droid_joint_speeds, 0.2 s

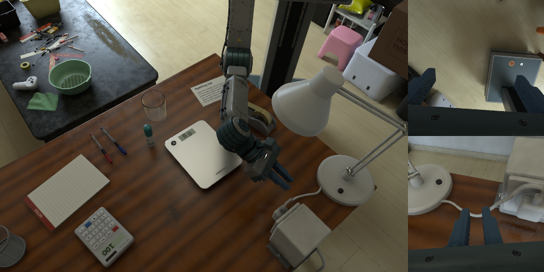R joints 45 -1 61 51 -81 -63, 792 -71 858, 31 77 -55, 92 -39 -2, 16. L joints -14 145 121 136 -52 22, 451 379 1079, 0 0 -100, 0 -100 0, 110. Torso joints 674. Camera 1207 -254 1641, -57 -7 -82, -12 99 0

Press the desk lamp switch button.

[0.15, -0.30, -0.31, -0.15, -0.29, -0.40, 1.00, -0.01, 0.00, 0.00, 0.00, 0.00, 0.00, 0.00, 0.000]
